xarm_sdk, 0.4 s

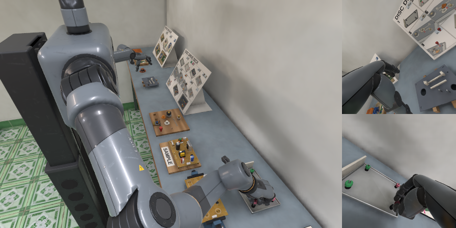R 545 -350 48, 7 -2 -100, 98 -16 7, 5, tips 16 35 123, 24 56 124, 6 57 125, -14 43 57. L 313 752 134, 15 36 -92, -92 -30 -27, 96, tips 17 13 122, 29 -106 123, 6 -107 125, -18 -107 121. Base. Camera 151 -638 714, 21 78 -60, 97 -26 0
right.set_servo_cartesian([545.4, -349.8, 48.3, 175.7, 0.6, 81.0])
right.set_gripper_position(45)
right.move_thumb(15.9, 35.1, 123.2)
right.move_index(24.3, 56.1, 124.4)
right.move_middle(5.6, 57.5, 124.6)
right.move_ring(-13.6, 43.2, 56.7)
left.set_servo_cartesian([313.5, 751.7, 133.7, -163.9, 16.5, -67.4])
left.set_gripper_position(850)
left.move_thumb(16.9, 12.8, 121.9)
left.move_index(29.1, -106.0, 123.5)
left.move_middle(5.6, -107.0, 124.6)
left.move_ring(-18.0, -107.0, 121.0)
base.move(0.0, 0.0, 0.0)

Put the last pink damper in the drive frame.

right.set_servo_cartesian([545.3, -349.2, 46.6, 175.8, 0.6, 81.0])
right.set_gripper_position(0)
right.move_thumb(17.9, 46.1, 120.2)
right.move_index(24.3, 51.6, 123.1)
right.move_middle(5.6, 50.9, 121.7)
right.move_ring(-13.5, 42.8, 56.7)
left.set_servo_cartesian([313.5, 751.9, 133.5, -163.9, 16.5, -67.4])
left.move_thumb(16.8, 12.7, 121.9)
left.move_index(29.1, -105.9, 123.5)
left.move_middle(5.6, -106.9, 124.6)
